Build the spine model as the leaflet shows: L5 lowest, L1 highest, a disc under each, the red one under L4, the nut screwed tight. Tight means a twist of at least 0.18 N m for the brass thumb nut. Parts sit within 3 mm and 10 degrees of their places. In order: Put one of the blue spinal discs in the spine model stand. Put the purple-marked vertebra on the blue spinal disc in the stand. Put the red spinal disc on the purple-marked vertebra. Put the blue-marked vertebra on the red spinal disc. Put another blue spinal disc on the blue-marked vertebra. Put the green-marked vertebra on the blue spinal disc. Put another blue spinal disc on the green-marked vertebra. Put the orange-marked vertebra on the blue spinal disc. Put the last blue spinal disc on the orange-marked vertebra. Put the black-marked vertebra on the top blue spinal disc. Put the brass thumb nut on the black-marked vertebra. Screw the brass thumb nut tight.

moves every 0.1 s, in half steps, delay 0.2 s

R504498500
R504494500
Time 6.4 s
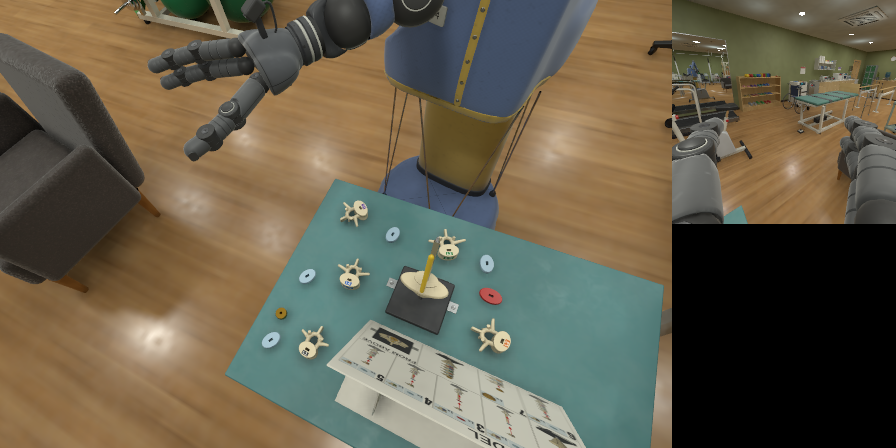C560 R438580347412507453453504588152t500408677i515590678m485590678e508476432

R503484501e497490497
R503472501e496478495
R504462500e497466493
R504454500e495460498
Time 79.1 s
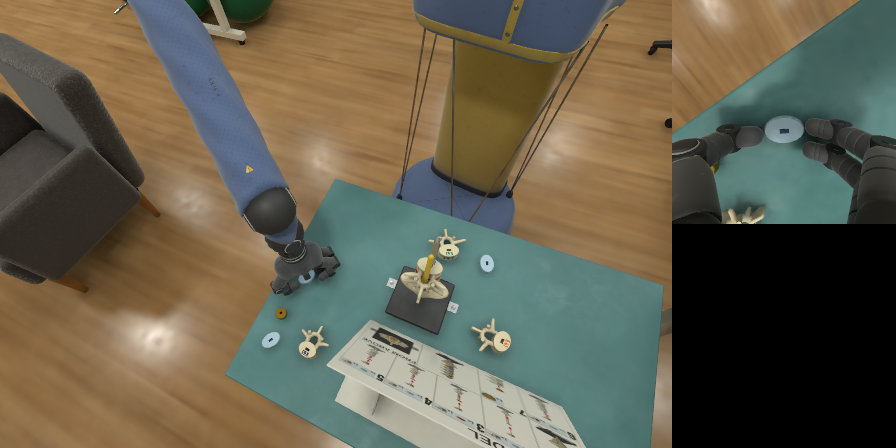C560 R458714331500600500588500547047t500464658i515534660m485534659e417563409

Rt500507500i500493501m500493501
Rt500501500i500499500m500500501
Rt500502500i500498500m500498500
Rt500505498i500495499m500496499
R501500502t500506498
Ri500494499m500496499
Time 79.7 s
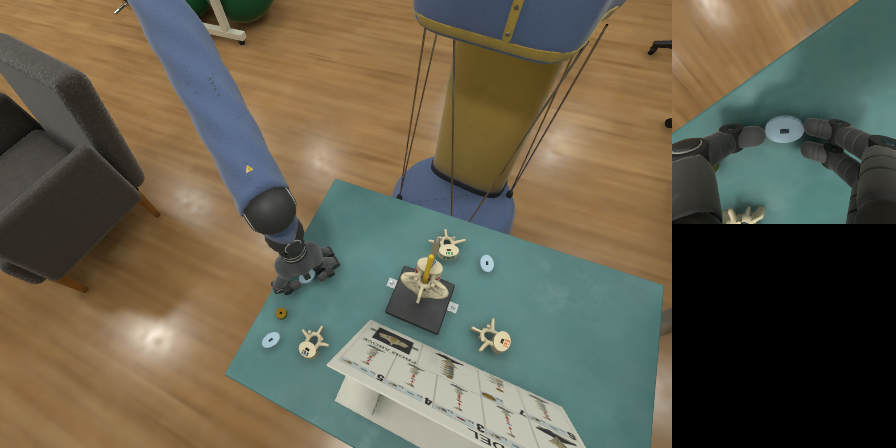C560 R458714331500600500588500547043t500467658i515532659m485531659e417563409

Rt500505499i500494499m500497499
hold
R500490500i500493499m500498500
R501480502t500505499
R502460499
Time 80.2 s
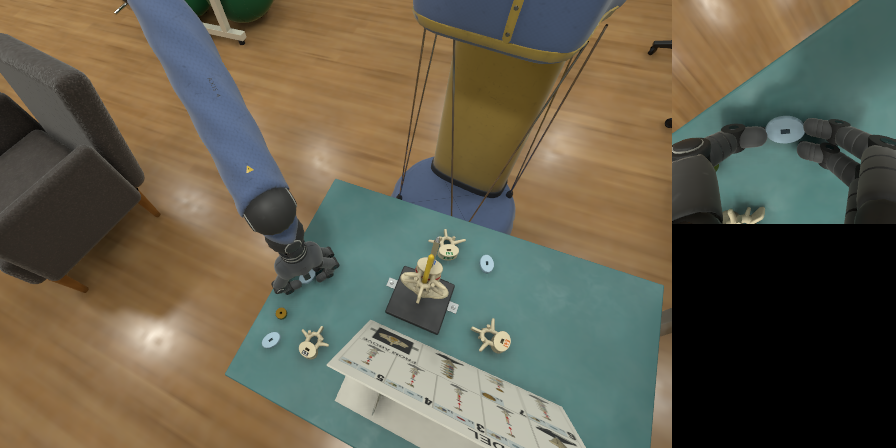C560 R458714331500600500588500547038t500469658i515532659m485526658e417563409

R503444501
R504446500
R502458499t500506498i500491498m500499500
R504478498
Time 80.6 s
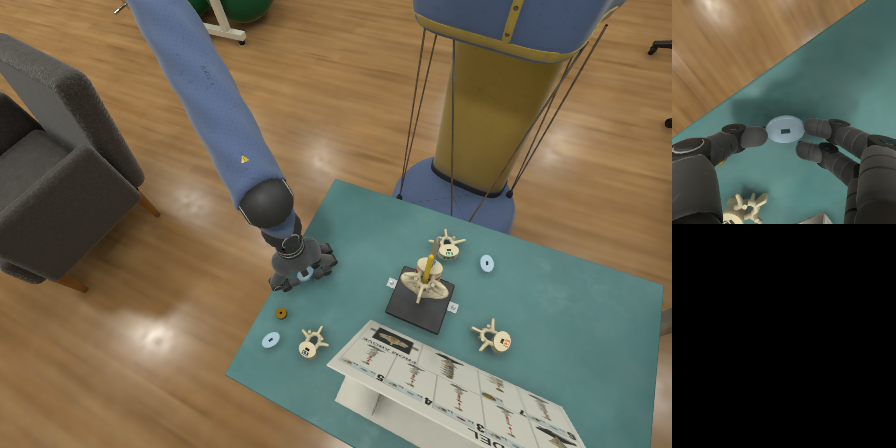C560 R458707332500600500588500547037t500469658i515532660m485525658e416559411

hold
R503498501
hold
R503494501
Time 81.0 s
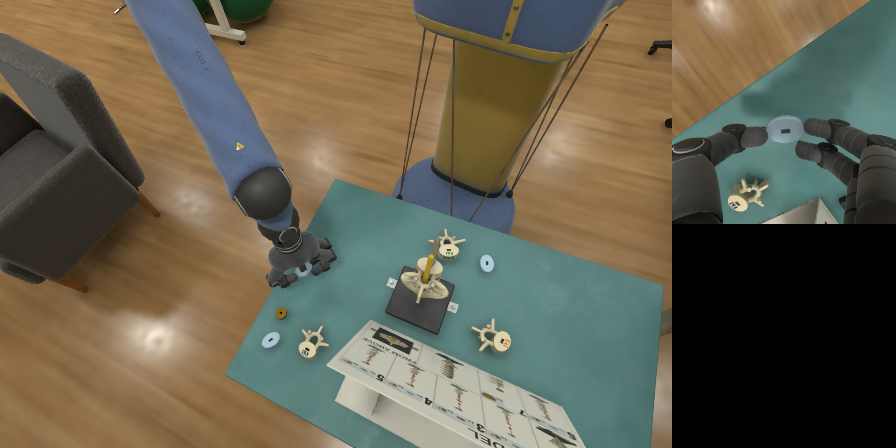C560 R458702331500600500588500547036t500470658i515532661m485525658e416556412

R503484501e499488498
R504466500500502500500
R510438498500508500500
R518416497500514500500
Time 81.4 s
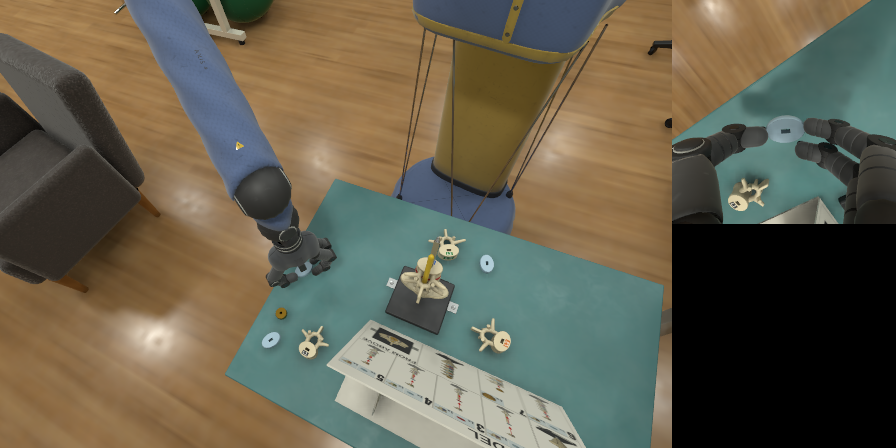C560 R458701332500600500588500547036t500470658i515532661m485524658e415554412

R527400493500522500500
R535392490502530499500e504448500
R539392490502532499500e509446496
R543392488502532499500e511446495
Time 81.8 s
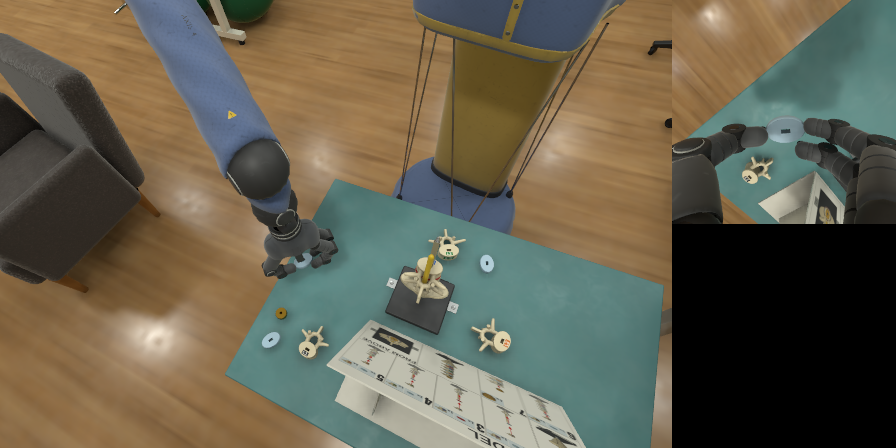C560 R461685331500600499593500538036t500470658i515532661m485524658e414546414

R548392486502534499500
R555396486503536501500
R565406485503536501500e530440474
R576412481502536499500e543426464
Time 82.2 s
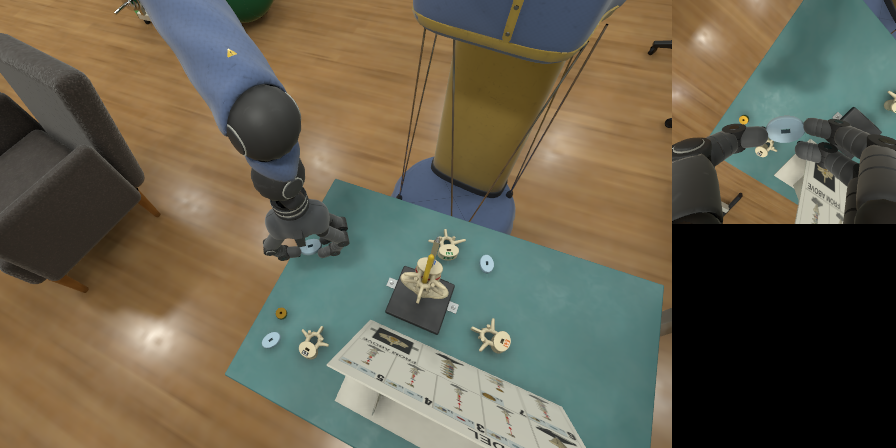C560 R470662328500600499599500514036t500470658i515532661m485524658e416534414

R586422477502536499500e547442458
R592432476502536499500e547462456
R598444476500534500500e558452452
R600448475500534500500e563452449
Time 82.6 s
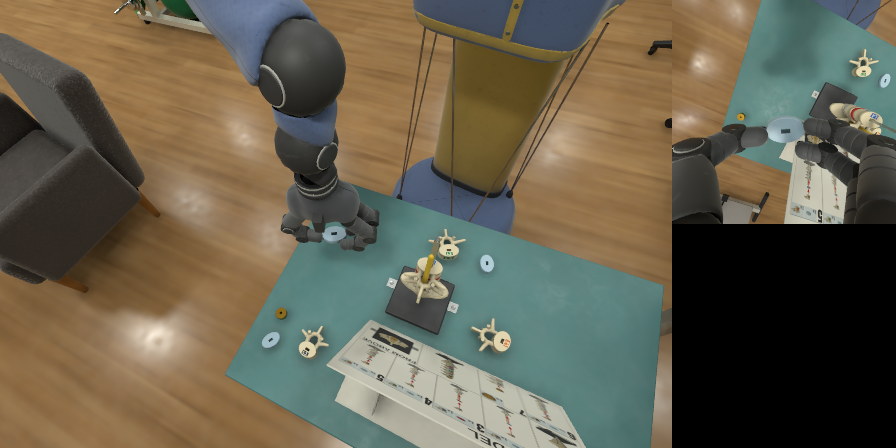C560 R485643325500600500599500487036t500470658i515532661m485524658e425520407

R605454475500532500500e561474448
R604460473500532500500e556492448
R600468475499532498500e564478451
R590478477499528498500e566468457
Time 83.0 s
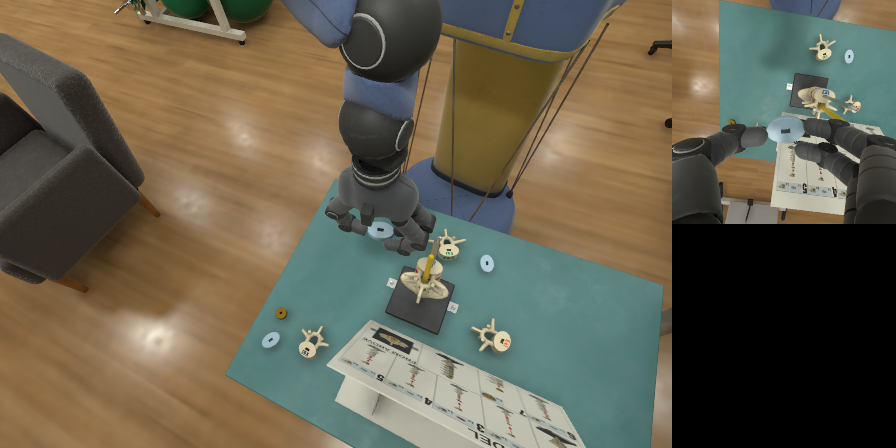C560 R506633320500600500593500462036t500470658i515532661m485524658e437511397

R562496487500518500500e545486468
R532512493500508500500e518508481
R510514498i500490496
hold
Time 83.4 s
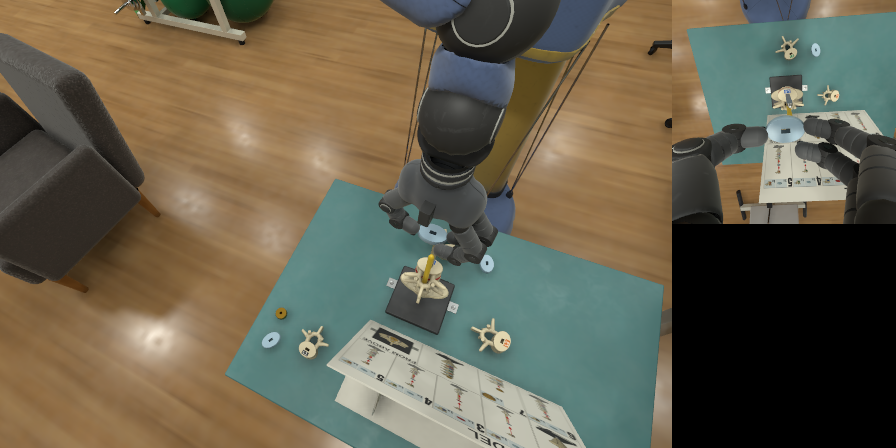C560 R524629315499600500583500445036t500470658i515532661m485524658e451506387

R503498501499500498500
hold
R505498502
R507506506
